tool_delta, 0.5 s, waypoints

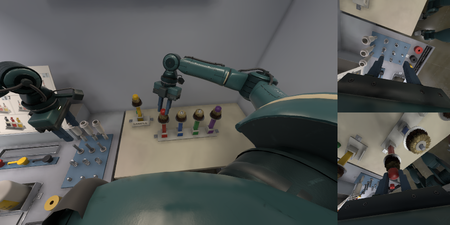R -25 408 392, -19 93 -32, 86 0 -51, 27. L -339 360 248, 0 100 0, 20 0 -98, 54. Base. Head -31 47. Camera 619, 0 73 68, 100 0 0

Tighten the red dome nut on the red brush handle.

R501500502500504500515 L500500500 B500500500
